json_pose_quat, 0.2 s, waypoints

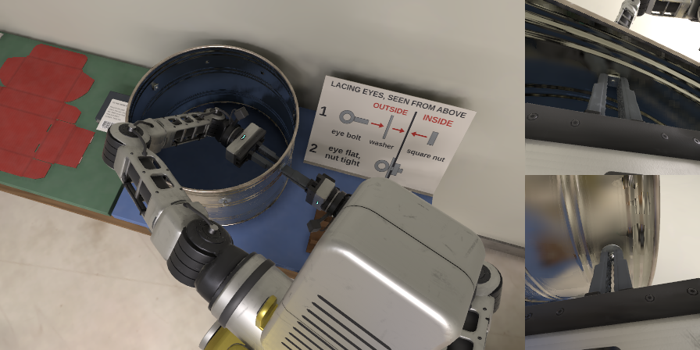R 360 258 206, -6 100 1, -9 -1 100, 6. L 357 292 204, 6 -100 -1, -99 -6 15, 16. Base. Camera -7 46 1117, 32 25 -91, 64 -77 1
{"right": {"position": [0.360, 0.258, 0.206], "rotation": [0.013, -0.053, 0.702, 0.710], "gripper": 0.006}, "left": {"position": [0.357, 0.292, 0.204], "rotation": [0.521, 0.553, -0.447, 0.473], "gripper": 0.016}, "base": [0.000, 0.000, 0.000]}

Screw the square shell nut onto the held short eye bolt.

{"right": {"position": [0.358, 0.258, 0.204], "rotation": [-0.023, -0.022, 0.707, 0.706], "gripper": 0.000}, "left": {"position": [0.358, 0.292, 0.206], "rotation": [0.497, 0.526, -0.473, 0.502], "gripper": 0.000}}
